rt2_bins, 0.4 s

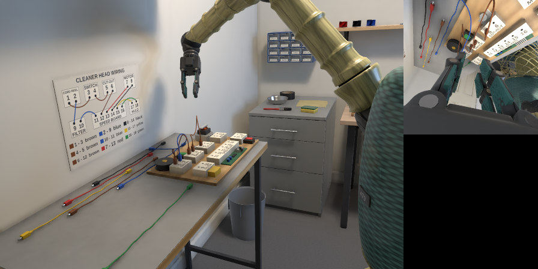R 657 -614 252, 2 58 -81, -100 4 0, 30. Camera 500 701 499, 9 -95 -31, -100 -7 -6

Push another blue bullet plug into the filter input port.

0 124 55 124 130 129 57 187
